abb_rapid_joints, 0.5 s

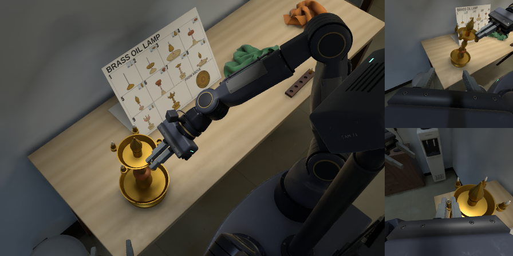R joints -21 27 18 115 55 16 85, 382 150 271, 18 81 -56, 98 -22 0, 11. L joints 5 -29 -49 123 25 62 77, 269 374 289, 69 -44 -57, -53 -85 0, 69. Torso joints 499. Base. Camera -48 428 1199, 39 -39 -84, -70 -71 0
T_ROB_R: MoveAbsJ [-21.2,27.4,18.0,114.5,55.2,15.9,85.0], vmax, fine, tool0;
T_ROB_R: g_MoveTo 10.6;
T_ROB_L: MoveAbsJ [4.9,-28.6,-48.9,122.8,25.1,61.7,76.8], vmax, fine, tool0;
T_ROB_L: g_MoveTo 69.2;
Set_torso [499.1];
Set_base [0.0,0.0,0.0];

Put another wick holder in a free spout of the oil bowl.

T_ROB_R: MoveAbsJ [-20.0,28.2,19.3,114.8,56.2,15.0,83.2], vmax, fine, tool0;
T_ROB_R: g_MoveTo 25.6;
Set_base [0.0,0.1,0.0];
